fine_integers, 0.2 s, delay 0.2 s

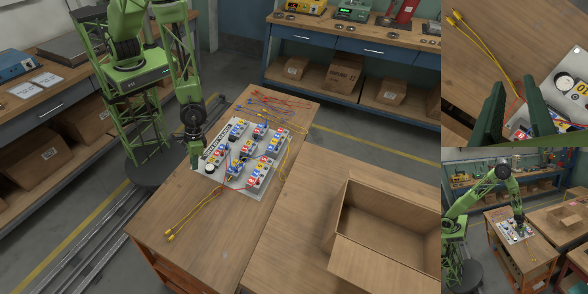R 749 -112 168, 11 -17 -98, -90 40 -17, 26. Base. Camera 1244 -409 883, -51 45 -73, 66 75 0
74908,-11206,16818,16890,-26283,3176,2625,0,0,0

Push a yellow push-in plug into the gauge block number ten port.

78751,-18962,14134,17168,-21916,6195,2675,5,6,-2
